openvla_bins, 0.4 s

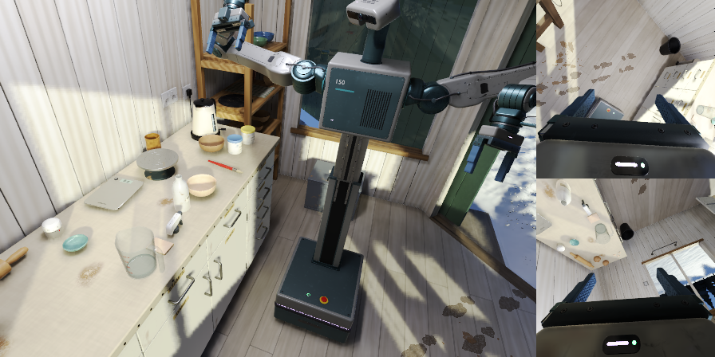R -143 -421 1020, -22 97 -14, 85 11 -52, 110. L 598 -15 871, -27 94 20, -92 -20 -33, 110. Camera 919, 5 -82 -57

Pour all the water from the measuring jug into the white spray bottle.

39 227 123 137 177 127 255 128 128 128 128 128 128 255
